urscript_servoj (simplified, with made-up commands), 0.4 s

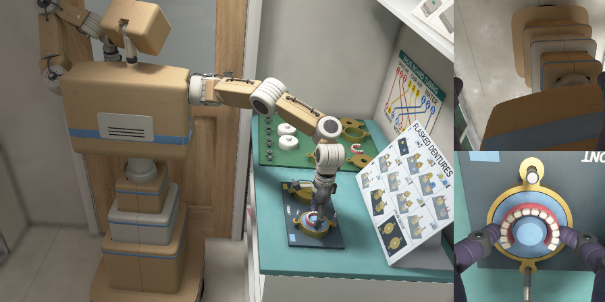R joints 62 143 -134 48 -50 57 5, -336 -646 60, 0 0 -100, 100 3 0, 53, tips 0 -35 146, 0 35 147. L joints 139 19 -80 140 -65 46 -45, 184 129 172, 0 0 -100, 0 -100 0, 126, tips 0 75 146, 0 -74 147. Torso joints 432. Base. Camera -1212 -399 895, 82 4 -57, 7 -100 4
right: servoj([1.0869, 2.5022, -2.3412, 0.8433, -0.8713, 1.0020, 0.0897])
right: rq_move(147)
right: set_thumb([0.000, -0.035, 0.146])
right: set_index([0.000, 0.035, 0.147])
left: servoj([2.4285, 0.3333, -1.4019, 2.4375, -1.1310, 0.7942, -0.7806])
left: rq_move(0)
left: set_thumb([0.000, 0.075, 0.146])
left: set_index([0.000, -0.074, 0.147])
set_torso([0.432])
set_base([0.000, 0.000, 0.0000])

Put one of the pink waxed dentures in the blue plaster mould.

right: servoj([1.0970, 2.5036, -2.3405, 0.8476, -0.8702, 0.9889, 0.0916])
right: rq_move(177)
right: set_thumb([0.000, -0.023, 0.144])
right: set_index([0.000, 0.017, 0.143])
